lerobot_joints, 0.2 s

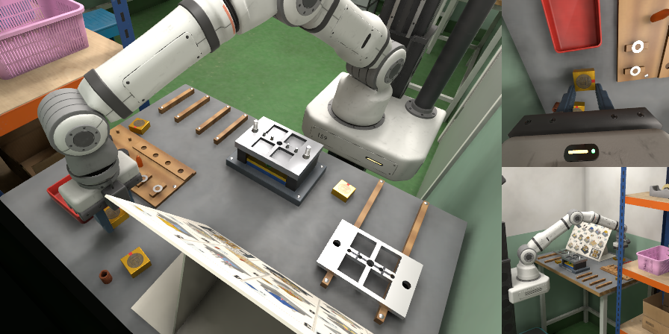R joints 17 51 62 0 67 -105, 720 -207 48, 0 0 -100, -100 5 0, 38. Torso joints 393. Camera 850 153 545, -57 -36 -74, -58 81 6
{"j1.pos": 17.4, "j2.pos": 51.3, "j3.pos": 62.0, "j4.pos": 0.0, "j5.pos": 66.6, "j6.pos": -104.5, "grip.pos": 34, "t1.pos": 392.9}

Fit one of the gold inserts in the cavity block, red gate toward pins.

{"j1.pos": 17.3, "j2.pos": 47.3, "j3.pos": 66.3, "j4.pos": 0.0, "j5.pos": 66.3, "j6.pos": -92.9, "grip.pos": 0, "t1.pos": 393.0}
